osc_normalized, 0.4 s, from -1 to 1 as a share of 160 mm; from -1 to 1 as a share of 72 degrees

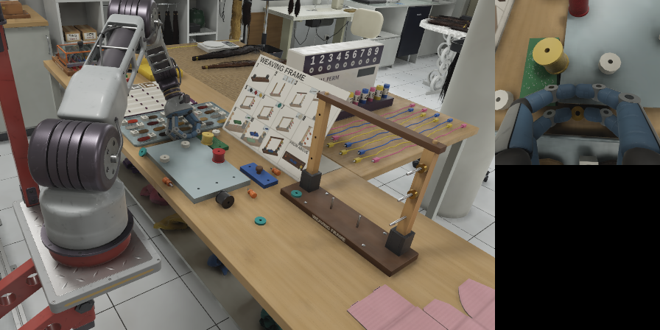R 718 396 13, 5 -61 -79, -100 -8 -1, 0, tips 19 -9 130, 18 4 131, -18 16 130, -18 -16 130. Base. Camera 119 -678 648, 54 67 -51, 81 -59 8

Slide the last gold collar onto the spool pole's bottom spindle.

[-0.053, -0.108, 0.306, 0.012, 0.031, -0.042, 1.00, 0.000, 0.000, 0.000, 0.000, 0.000, 0.000, 0.000, 0.000, 0.000, 0.000, 0.000, 0.000, 0.000, 0.000, 0.000]
